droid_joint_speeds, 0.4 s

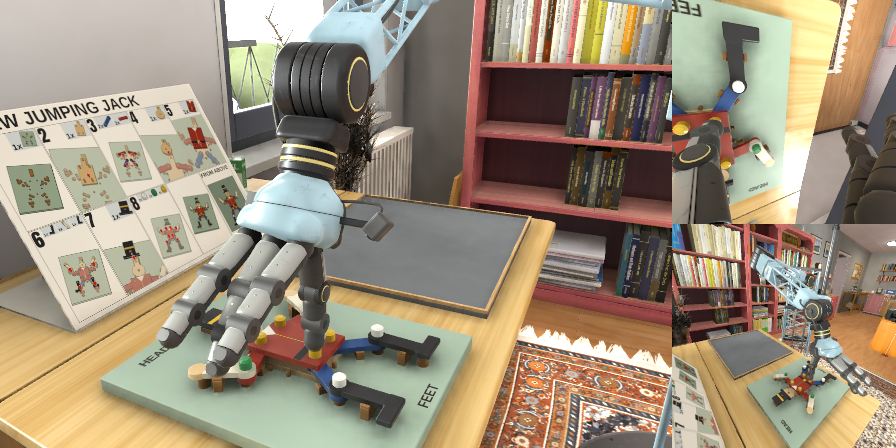R joints 38 78 66 91 -79 43 2, 864 98 110, 29 29 -91, 63 66 41, 152, tips 0 -93 175, 30 124 157, 0 90 178, -30 124 157. Torso joints 662. Base. Camera 931 579 421, -25 -90 -35, -96 28 -1

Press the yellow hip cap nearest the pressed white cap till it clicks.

[0.01, 0.01, -0.01, 0.01, -0.02, -0.05, 0.01, 0.00, 0.000, 0.000, 0.000, 0.000, 0.000, 0.000, 0.000, 0.000, 0.000, 0.000, 0.000, 0.000, -0.002, 0.000, 0.000, 0.000]
